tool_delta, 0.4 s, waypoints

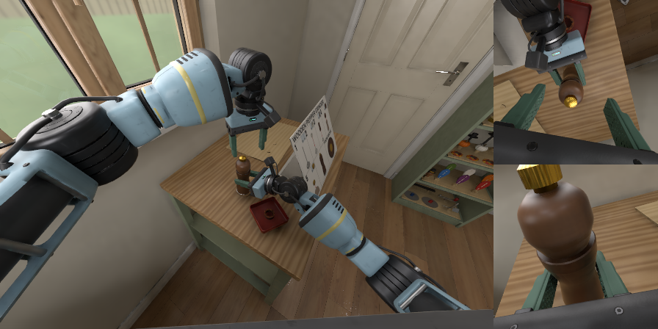R -17 477 426, -77 34 54, 58 1 82, 46. L 4 302 383, -1 100 0, -92 -1 -39, 77. Base. Camera 565, 0 69 72, 100 0 0

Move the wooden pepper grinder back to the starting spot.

R549471560495501501490 L548507450500501500503 B500500500
